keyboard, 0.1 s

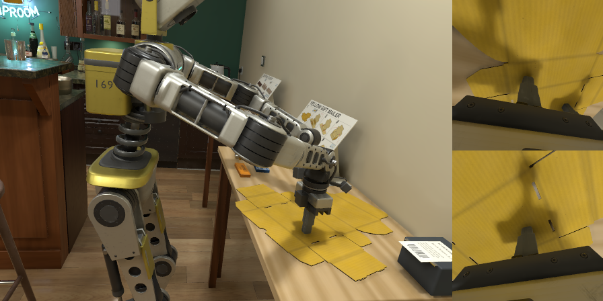R 275 465 779, 2 100 0, 29 -1 -96, 0. L 314 463 946, 7 96 -26, 28 -27 -92, 0. Base. Camera 480, 3 32 95, 99 -11 0

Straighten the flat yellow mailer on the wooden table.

R> a3 w3 e2 L> d2 w1 e2
